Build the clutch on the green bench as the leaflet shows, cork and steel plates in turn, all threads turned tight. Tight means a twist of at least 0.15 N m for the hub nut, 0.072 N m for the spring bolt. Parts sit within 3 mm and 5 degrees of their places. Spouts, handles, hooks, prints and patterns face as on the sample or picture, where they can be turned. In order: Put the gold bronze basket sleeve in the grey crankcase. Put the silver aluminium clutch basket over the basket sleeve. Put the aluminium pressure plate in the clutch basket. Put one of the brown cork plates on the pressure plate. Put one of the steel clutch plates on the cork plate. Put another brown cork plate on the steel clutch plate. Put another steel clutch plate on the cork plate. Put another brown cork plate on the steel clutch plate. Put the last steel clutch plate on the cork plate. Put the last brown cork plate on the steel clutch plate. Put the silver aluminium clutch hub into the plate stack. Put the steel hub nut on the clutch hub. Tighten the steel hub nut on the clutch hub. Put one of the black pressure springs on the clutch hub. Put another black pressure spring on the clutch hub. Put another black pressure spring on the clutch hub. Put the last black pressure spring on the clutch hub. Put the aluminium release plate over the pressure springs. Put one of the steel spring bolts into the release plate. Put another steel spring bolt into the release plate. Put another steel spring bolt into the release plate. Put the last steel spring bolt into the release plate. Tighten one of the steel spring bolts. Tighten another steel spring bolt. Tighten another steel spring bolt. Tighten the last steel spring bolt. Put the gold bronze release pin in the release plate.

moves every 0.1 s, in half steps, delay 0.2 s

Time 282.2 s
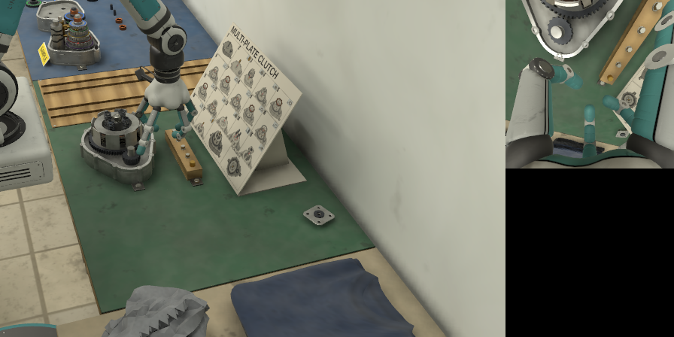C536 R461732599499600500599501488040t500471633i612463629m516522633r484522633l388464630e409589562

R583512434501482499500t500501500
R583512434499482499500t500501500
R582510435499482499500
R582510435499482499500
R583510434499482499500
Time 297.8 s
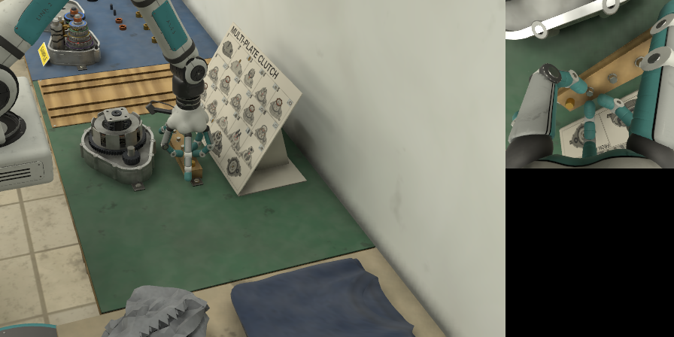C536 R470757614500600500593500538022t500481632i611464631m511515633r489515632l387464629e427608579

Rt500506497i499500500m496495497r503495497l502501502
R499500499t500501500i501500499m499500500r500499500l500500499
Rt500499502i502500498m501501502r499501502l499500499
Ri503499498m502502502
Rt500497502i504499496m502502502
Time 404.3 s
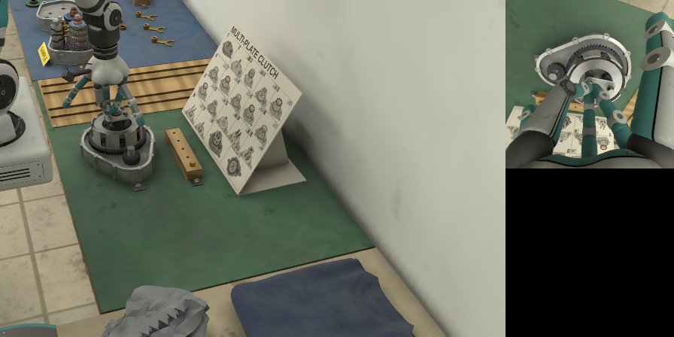C536 R421728619500600501522499597000t500493645i602467638m507503650r495505649l399467639e391585564

R500500497500394500500
R500500497500396500500m494498498l497499497
R500498497500396500500l496499497
R499498499500394500500
R499498499501394499500
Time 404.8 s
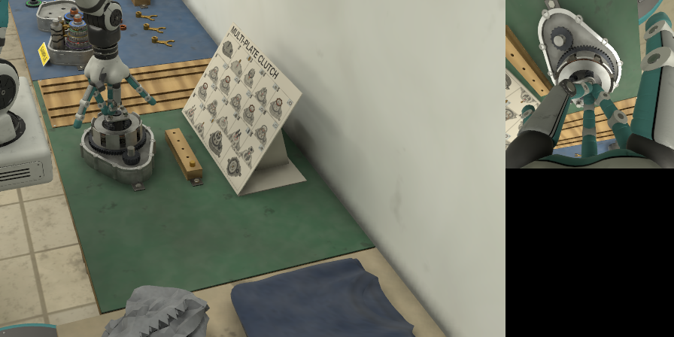C536 R421728619500600500432500573000t500493645i602467638m507503650r494505648l397467638e391585564

R500498497501394499500l498499498
R500498497500394500500
R500498497500396500500
R499500499500396500500
R500498497500404500500
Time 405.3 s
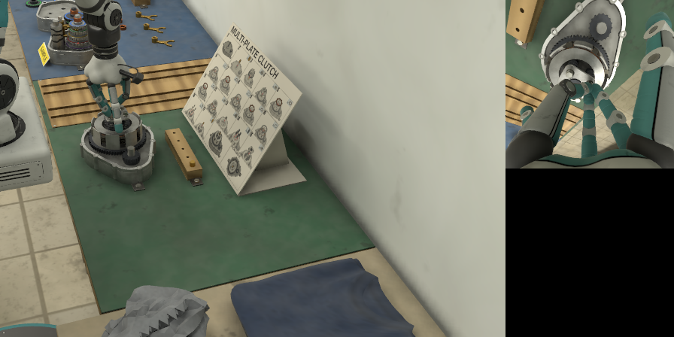C536 R421728619500600500401500484000t500493645i602467638m507503650r494505648l396466637e391585564

R500498497501418499500
R500498497501448499500
R499500499500478500500t500502500
hold
R500498497t500502499
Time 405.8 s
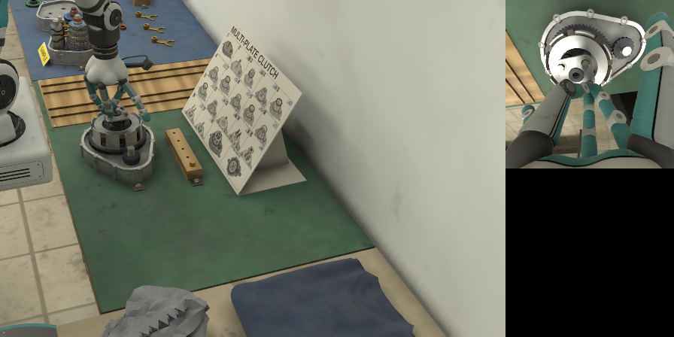C536 R421728619500600501434501425000t500493645i602467638m507503650r494505648l397467638e391585564

Rr504496498
R500506497
R499516499
R499514499500522500500
R499512499500550500500
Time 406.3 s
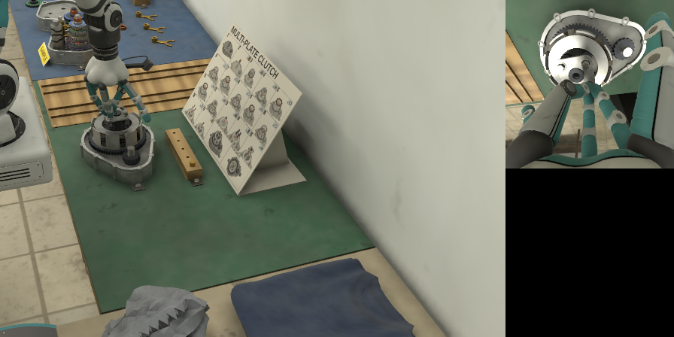C536 R421728619500600500434500424000t500493645i602467638m507503650r494505649l397467638e392585564

R500510500500578500500
R500510500500596500500
R501510499500604500500
R501510499501606501500t500502499
R501510499503608500500
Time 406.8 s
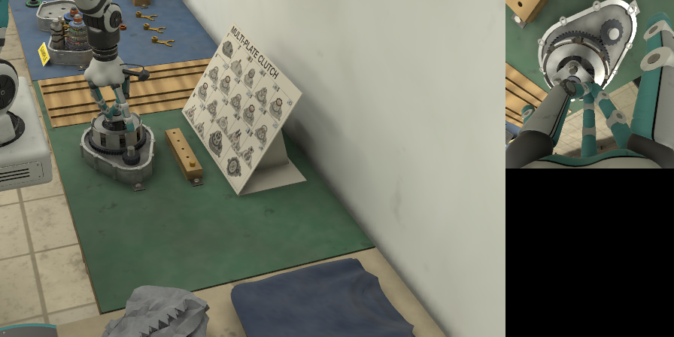C536 R421729619500600500403500476000t500493646i602467638m507502649r495504649l397467638e392585565

R501510499500608500500m494500498
R500510497500606500500
R501510496500606500500
R501510496500606500500t500504497m492498497r505496496l496499497
R501510496500608500500t500515490m485488490r512487489
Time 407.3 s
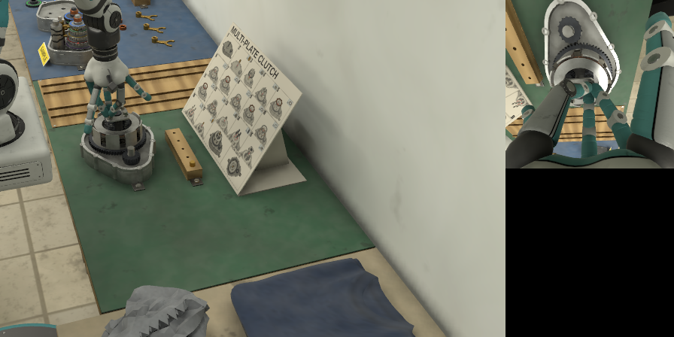C536 R421729619500600501425500567000t500493646i602467638m507502649r495504648l397467638e392585565

R501510496500608500500t500525481i497501502m479480481r517479480l498499498
R500508494501606501500t500527478i494502504m478478478r519477478l502501501
R500510494500606503500t500527479i493502504l504501503
R499510496499608501500t500525480i494502504m477478478r518478479l506502504
R499510496499608501500i495501503r518477479l506502504
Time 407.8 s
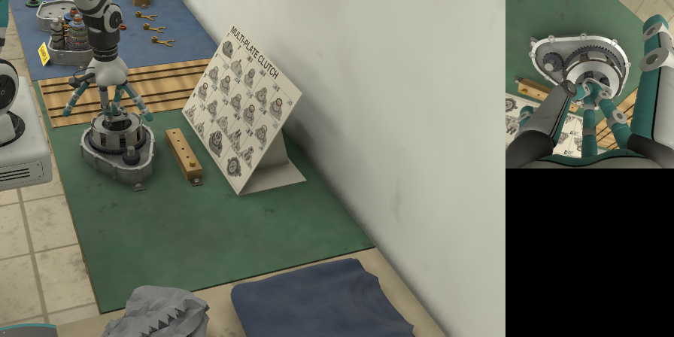C536 R421729619500600501514499599000t500495644i598468640m507501649r496504647l396466637e392585565

R499510496500606500500i495501502
R497510494500606500500i497501501m477478478l505502503
R497510494500606503500i498501501l505502503
R497510494500608503500i498501501
R497510494499608501500t500523481i497501502m478479479r517478480l505501502
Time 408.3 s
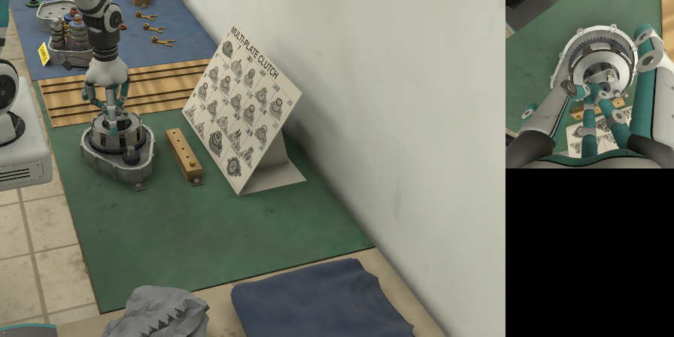C536 R422729619501600501590499544000t500495644i591470644m507501649r496504648l404469642e392585565

R496510496499606501500t500517486i493502503m482484484r514483485l507502503
R496510496501606501500t500511491i493502503m485490490r510488490l507502503
R496510496501608501500t500505496i493502503m489495494r506493494l507502503
R497510497501608501500t500499500i494502502m494501498r502499498l507502503
R497510497501606501500t500498500i503499498m494502499r502500499l499500500
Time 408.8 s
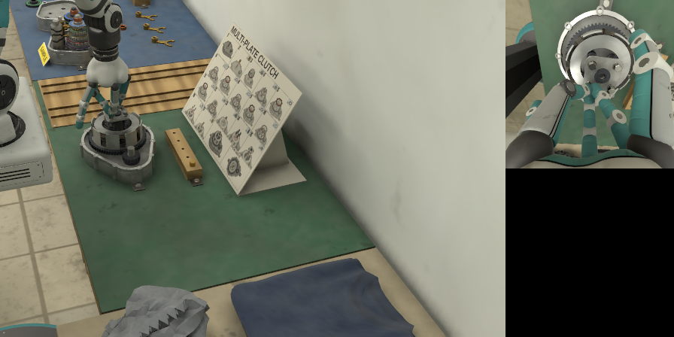C536 R422729619501600500591500459000t500495644i586472647m507501649r496504648l411471645e392585565

R497510497501606501500i511496495l492498496
R497510497500608503500i515495493m494501499l488496494
R497510497499602501500i513496493l488496494
R499510499500588500500i509497495r501499500l491497495
R499510499500564500500i506498496l494498496
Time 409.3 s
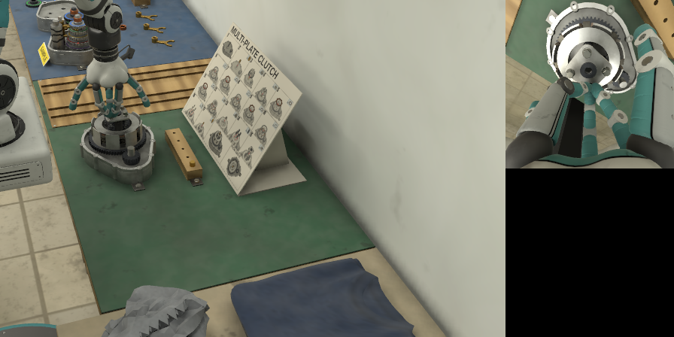C536 R422729619500600500507500400000t500492644i593470643m508502649r496505647l407470643e392585565

R499510499501532501500t500501500i504499498
hold
Rm494501499
Rl499500499
R499504499
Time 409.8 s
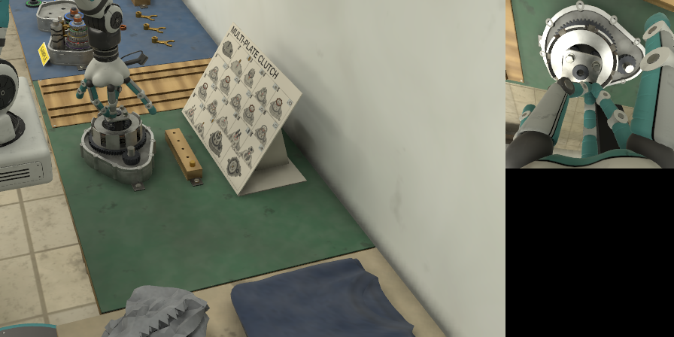C536 R421729619500600500470500404000t500492644i601467639m508502649r497505647l399467639e392585565

R499496499
R499490499500488500500t500502500r500499499
R499492499500460500500i501500499
R500496497501432499500
R500498497501410499500
R500498497500398500500
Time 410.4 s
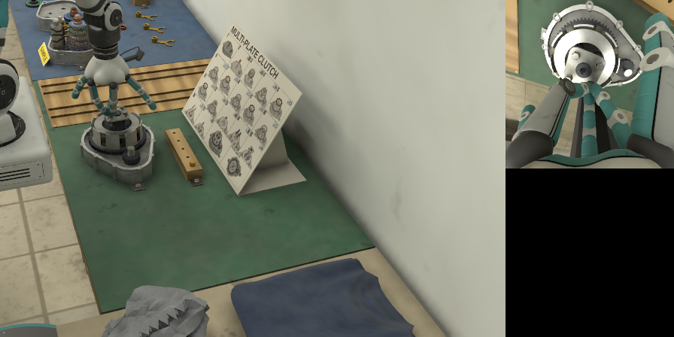C536 R421728619500600500490500401000t500493645i601467639m507503650r494506648l399467638e391585564

R499498499500396500500r503498499
R499498499500396500500
R500498497500394500500
R500500497500394500500
R500500497500396500500
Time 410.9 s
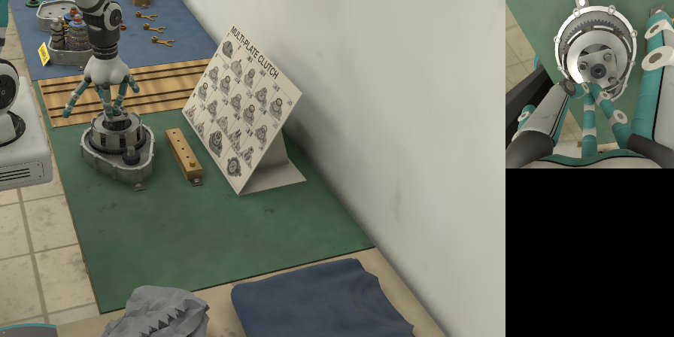C536 R421728619500600500574500433000t500493645i602467638m507503650r495506648l399467638e391585564

R500500497500396500500t500501500
R500498497500394500500
R499498499501394499500
R499498499501394499500
R500500497500394500500
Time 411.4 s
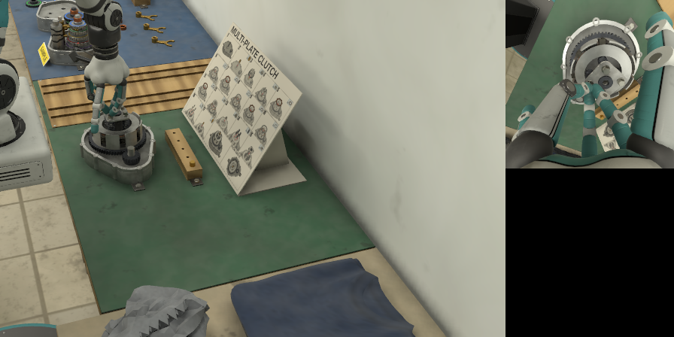C536 R421728619500600500597500524000t500493645i602467638m507504650r495506649l399467638e391585564

R500500497499396499500
R500498497499396499500
R499498499500394500500
R499498499500394500500r503498498
R500498497500396500500
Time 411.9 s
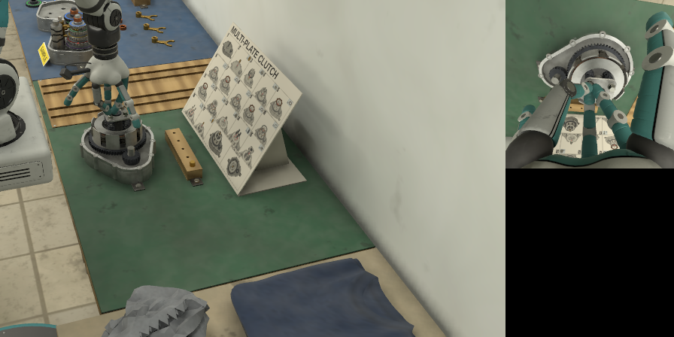C536 R421728619500600500534500594000t500493645i602467638m507504650r495506649l399467638e391585564

R500498497500396500500
R500500497500394500500
R500500497501394499500
R499498499501396499500
R499498499500396500500
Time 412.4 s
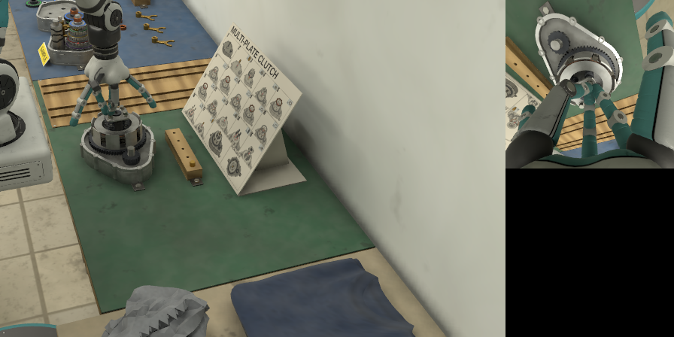C536 R421728619500600500441500581000t500493645i602467638m507504650r495506648l399467638e391585564

R500498497499394499500
R500498497499394499500
R499498499500396500500
R499500499500396500500
R500500497500398500500
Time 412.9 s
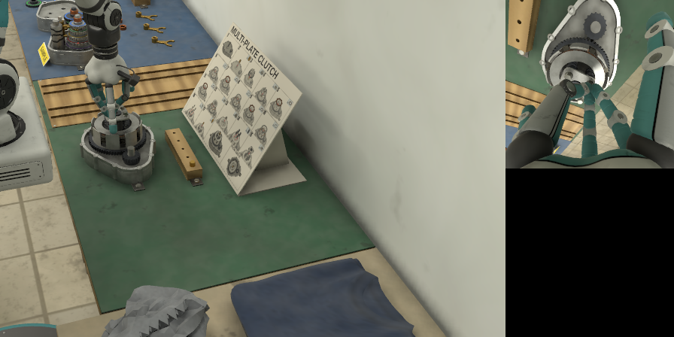C536 R421728619500600500400500497000t500493645i602467638m507504650r495506648l399467638e391585564

R500498497500410500500
R500498497501428499500
R500498497501460499500
R499498496500486500500
hold
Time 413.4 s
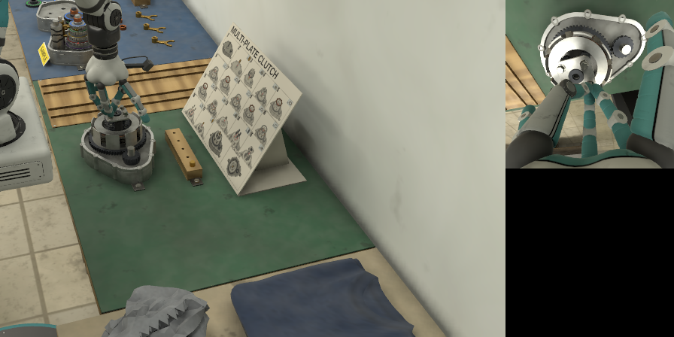C536 R421728619501600500432501426000t500493645i602467638m507504650r495506648l399467638e391585564

hold
R500508500
R499518499501506501500m494499498
R500514497501530501500
R500508497500558500500
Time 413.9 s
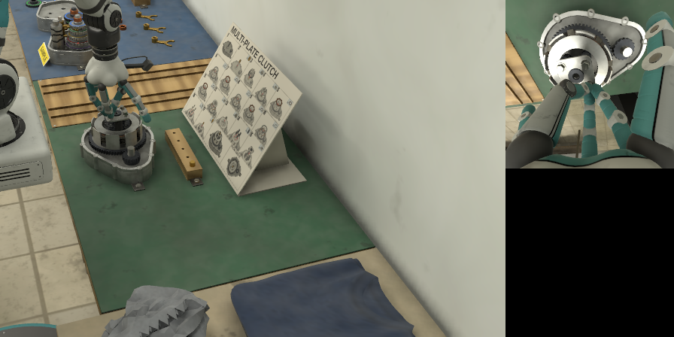C536 R421729619500600500434500425000t500493645i602467638m508503650r495506648l399467638e392585565

R500508500500584500500
R500508500500600500500t500504498i502499499m493498497r505496497l498499499
R500508500500606500500i503499498l496499498
R500508500501606501500i503499498m492498497r505495497l496499498
R500508497501606501500i502499498m492497497l497499498
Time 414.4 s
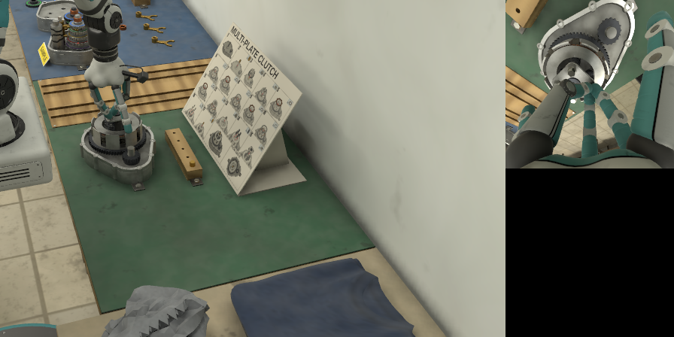C536 R421729619500600500402500482000t500494645i603467637m508502649r495506648l398467637e392585565

R500508497500606500500
R500508497500606500500m491497497r505495497
R500508497500608500500i501499499
R501508496500608500500r505495497
R501508496500606500500m491497497r505494497
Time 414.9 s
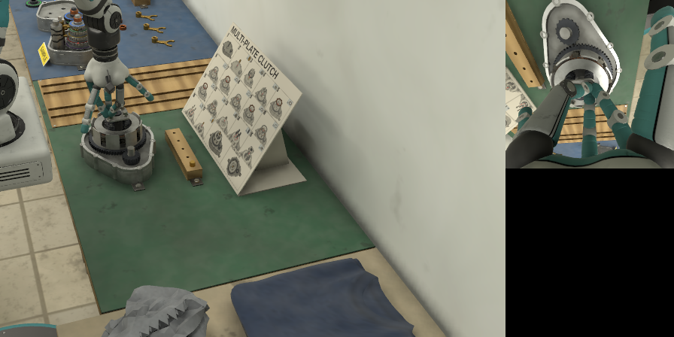C536 R421729619500600500430500571000t500493645i606466635m508501649r495505648l394466635e392585565

R501508496500606500500t500505498
R500508494500606500500t500506497m490496496r506493496
R500510494501606501500i500501501m490495495r506493495l501500500
R500510494501606501500t500508496i499501501m489495495l501500501
R500510494499608501500t500508495i498501502m489494494r507492494l502500501
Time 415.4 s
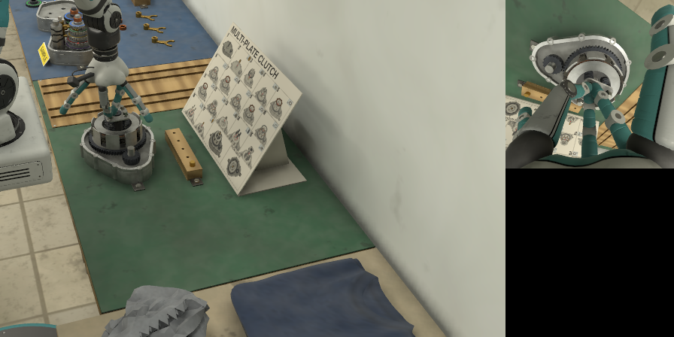C536 R421729620501600501519499598000t500493646i606465635m508501650r495505649l394466635e392585565

R497510494499608501500t500509495i499500501m488493494
R497510494499606501500t500510494i498500501m488493493r508491493l502501502
R497510494499606501500i499500501m487492492r509490492l502501501
R497510494500606503500t500511493i500500499m487491492r509489492l502501502
R497510494501606501500t500512492i499501501m486491491r509488491
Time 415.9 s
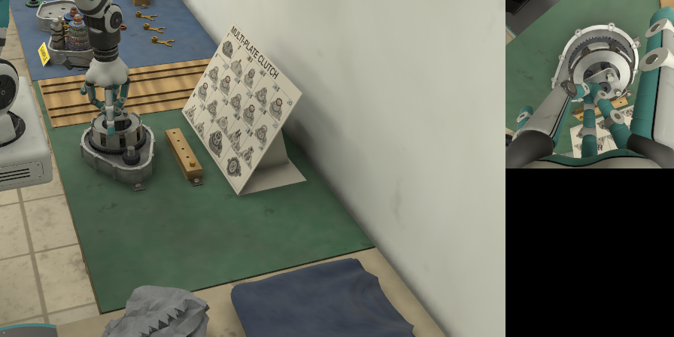C536 R422729620501600501588499548000t500493646i605466636m508501650r495505649l396466636e392585565

R496510496500608500500t500513492i501500499m486490491r510488491l502501501
R496510496499608501500t500514491m485489490r510487490l501501501
R497510497500606503500i504499497r511486490l501500501
R497510497501606501500t500515490m484488489r511486489l502500501
R497510497501606501500i502499498m484487488r511485488l501500501
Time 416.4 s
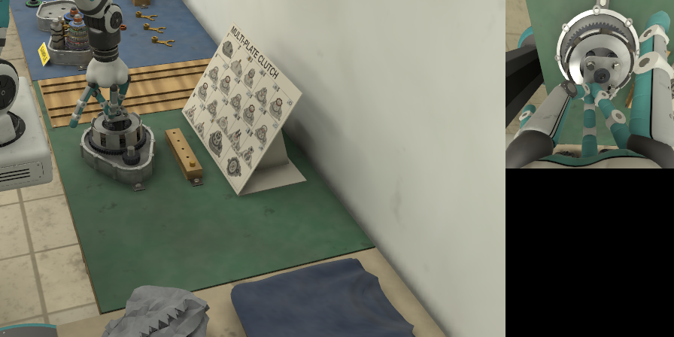C536 R422729619501600500584500446000t500494645i602467638m508501649r496505648l399467638e392585565

R496510499501606501500t500516489m483486488r512484488
R496510499500608500500t500517488m483486487r512484487l501500500
R499510499499598501500i502499499m482485486l499500499
R499510499501582501500t500518487r512483486
R499510499501554501500i502499498m481484485r513482486l502501501
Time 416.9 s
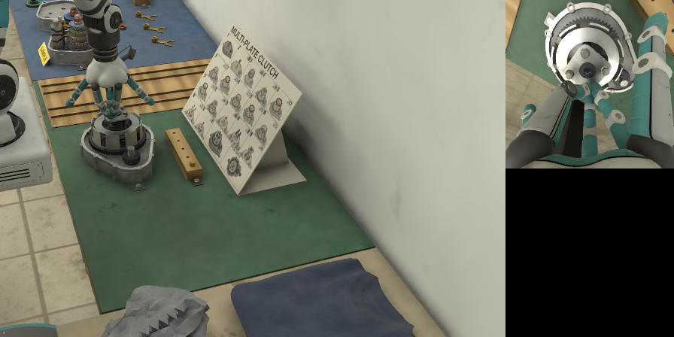C536 R421729619501600500503500400000t500495645i601467639m508501649r497505648l400467640e392585565

R499510499500524500500t500519486r513482485
Rt500520485i498501502m480483484r513481484l504501502
Rt500521484i495502503m479482483r514481484l504501502
Rm479482482r514480483l504501502
R499502499t500522483i497501502m479481481
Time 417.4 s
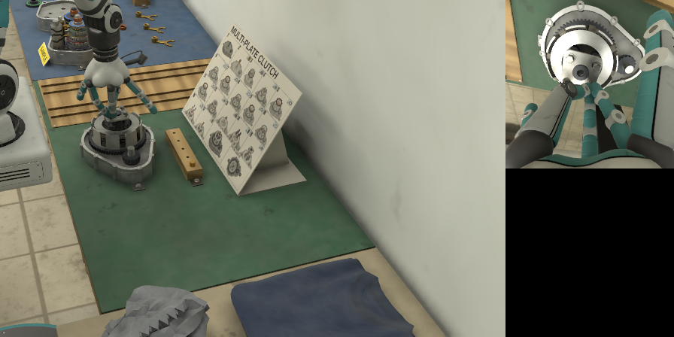C536 R421730619501600500471500404000t500495645i603466638m508500649r497505648l403468641e392585565

R499492499i496501502m478481481r515479482l503501502
R499490499501480501500t500522483i496501502
R499492499501452501500m478480480r515478481l502501501
R500496497500424500500t500523482i496501502r516478481l502501501
R500498497501404499500t500524481i497501502m477479479r516477480l502501501
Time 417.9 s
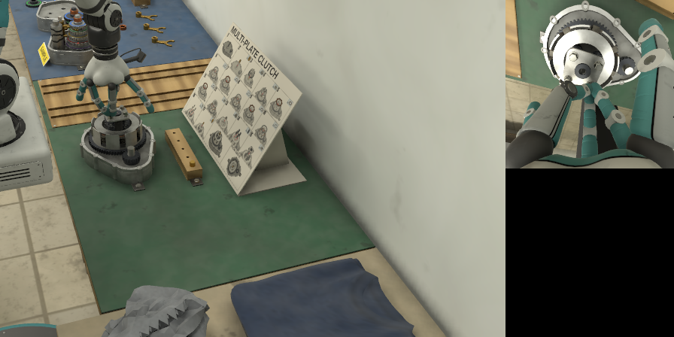C536 R421728619500600500482500402000t500495644i595469642m508500649r497505648l407470643e391585564

R500500497500396500500t500524480i496501502m477478478r517477479
R500500497500394500500t500525480r517476478l502501501
R500498497500394500500t500521483i495502502m479481481r515479481l506502503
R500498497500392500500t500515488i493503503m482486486r512484486l507502503
R499498499500392500500t500509493i493503503m486491491r508489491l507502503
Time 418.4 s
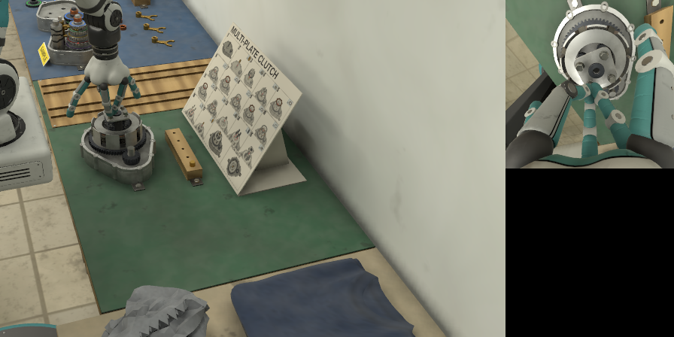C536 R421728619500600500566500425000t500496644i590470644m508500649r497505648l409471644e391585564

R499500499500394500500t500503498i493502503m490497496r504495496l507502503
R500500497501394499500t500498500i496501501m494501499r502499499l503501501
R500498497500392500500t500498500i506498497m494501499r502499499l494498497
R500498497500392500500i512496494m494501498l487496494
R499498499500394500500i515495493l486495493
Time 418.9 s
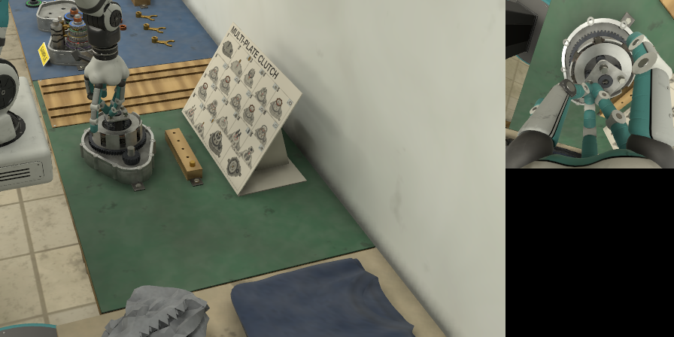C536 R421728619500600500599500514000t500493645i582473648m508502650r496506648l418473648e391585564

R500500497500394500500i512496494l489496494
R500498497500392500500i508498496l493498496
R500498497500392500500i505499497l495498497
R499498499501392499500i503499498
R499500499501394499500t500501500l498499499
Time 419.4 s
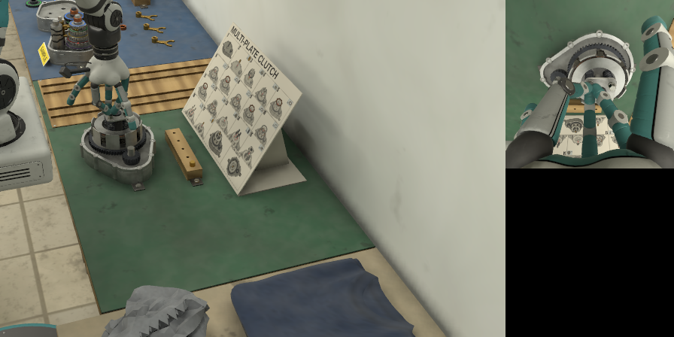C536 R421728619500600500542500591000t500493644i599468640m508503649r495506649l402468640e391585564

R500500497499394499500
R500498497499392499500
R499498499500392500500
R499498499500394500500
R500500497500394500500
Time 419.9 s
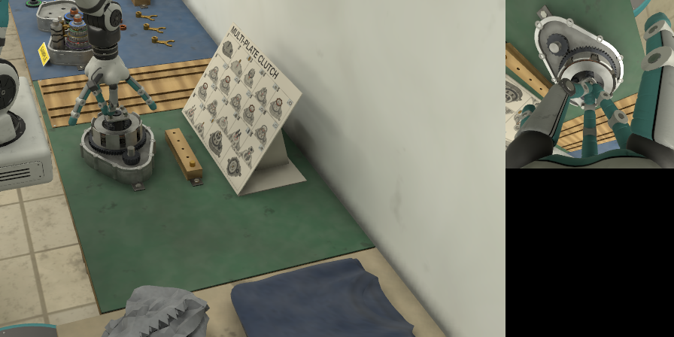C536 R421728619500600500447500585000t500493645i601467638m508503649r495506649l399467639e391585564

R500498497500392500500
R500498497500392500500t500501500
R500498497501394499500
R500500497501394499500
R499498499500404500500
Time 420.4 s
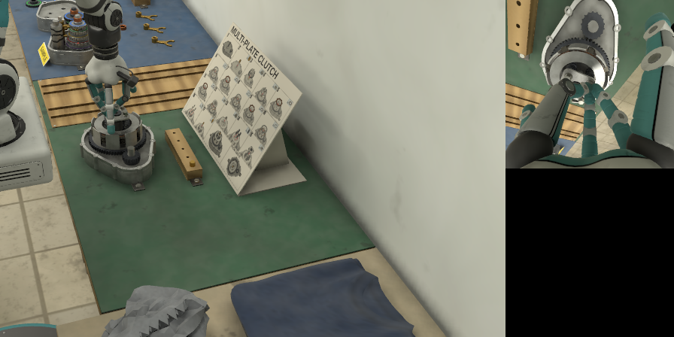C536 R421728619500600500400500502000t500493645i601467638m508503649r495506649l399467639e391585564

R499498499500420500500
R500498497500448500500
hold
hold
R499510499t500501500
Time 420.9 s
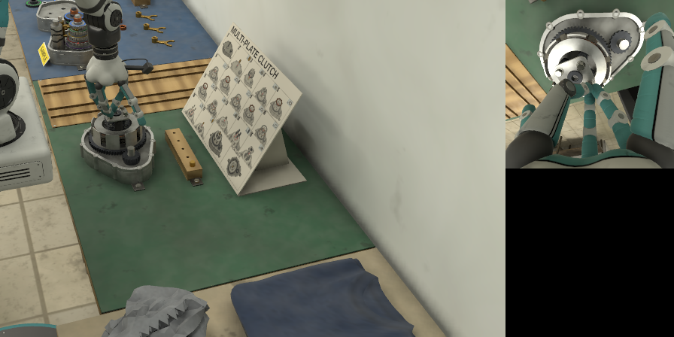C536 R421728619500600500422500437000t500494645i601467638m508503649r495507649l399467639e391585564

R499518499500504500500
R499514499500528500500
R500508497501558499500
R501508499501584499500r502498498
R500508500501600501500t500503498i503499498m493498498r503495497l498500498
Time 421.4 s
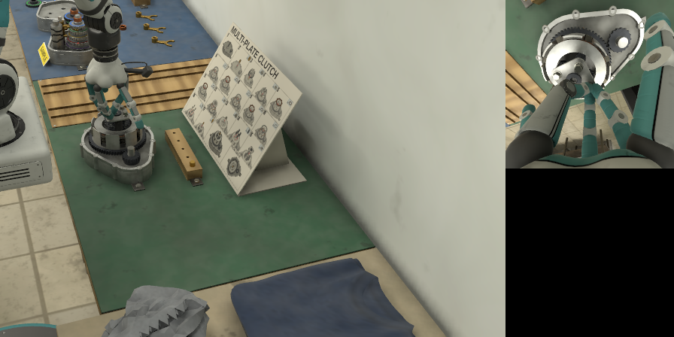C536 R421730619500600500414500449000t500493645i601467638m508502649r496506648l399467639e392585566

R500508500501606501500t500504498i504499497m492497497r504495497l496499497
R501508499500608500500i504499497r504495497
R501508499500608500500i503499498l496499497
R500510497500608500500m491497497r504494497
R500510497501610501500
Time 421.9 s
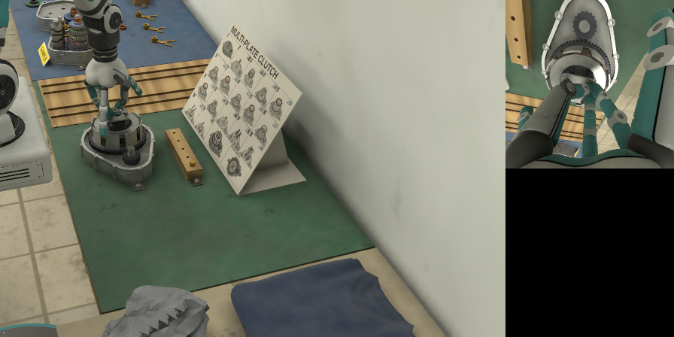C536 R421730619500600500407500537000t500494645i604466636m508502649r496506648l396466636e392585566

R500510497501610501500
R501510496500608500500m491497497
R501510496499608501500i501500499r505494496
R500512494499608501500
R500512494500610500500t500506497m490496496
